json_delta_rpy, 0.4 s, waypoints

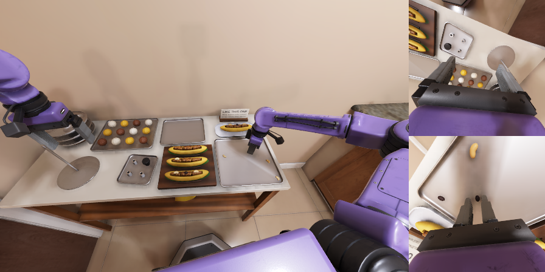R 474 -335 35, 1 1 -100, -78 63 0, 23. L 480 320 265, 0 0 -100, 0 100 0, 94. Base. Camera 127 -18 591, 65 -15 -74, -22 -98 0

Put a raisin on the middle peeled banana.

{"right": {"position": {"x": -1.5, "y": 0.4, "z": -18.3}, "rotation": {"roll": -0.2, "pitch": -0.1, "yaw": -0.1}}, "left": {"position": {"x": -0.1, "y": 0.1, "z": 0.1}}, "base": {"forward": -0.1, "left": 0.0, "turn_left": 0.0}}
